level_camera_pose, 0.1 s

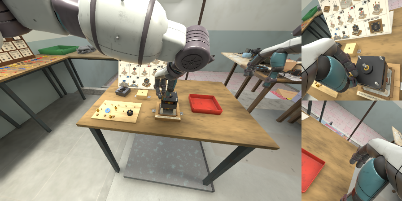R 488 200 427, 0 100 -1, 13 1 99, 90, tips 22 3 153, 34 113 155, 9 113 154. L 62 279 392, -1 100 -1, 52 0 -85, 1, tips 21 -48 154, 33 -68 155, 9 -71 154. Base. Head 4 38. Camera 419, 0 61 79, 100 0 0
R622550357500600499513501599090t500500500i500500500m500500500 L516570348499600499552500415001t500500500i500500500m500500500 B500500500 E500500

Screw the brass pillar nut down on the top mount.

L515570348500600500507500400000t502493497i499503499m500504498
